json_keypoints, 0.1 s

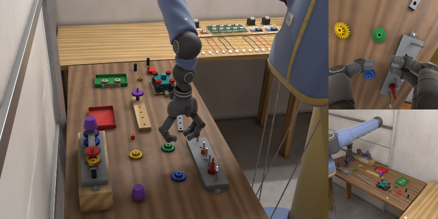R 587 116 87, -1 -2 -100, -97 -25 1, 33, tips 0 -29 158, 15 27 160, -15 27 160. Base. Camera 884 1309 915, -17 -85 -50, -98 18 2
{"arm": {"points": [587.9, 118.5, 206.6, 612.7, 122.3, 86.2, 561.1, 108.8, 87.0], "thumb": [0.0, -28.9, 158.2], "index": [15.2, 26.9, 159.9], "middle": [-15.2, 26.9, 160.2]}, "base": [0.0, 0.0, 0.000]}

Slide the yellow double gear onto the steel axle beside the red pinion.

{"arm": {"points": [645.5, 105.3, 191.4, 671.2, 108.1, 71.2, 618.5, 98.7, 71.6], "thumb": [0.0, -29.4, 158.5], "index": [15.2, 27.0, 159.8], "middle": [-15.2, 26.7, 160.0]}}
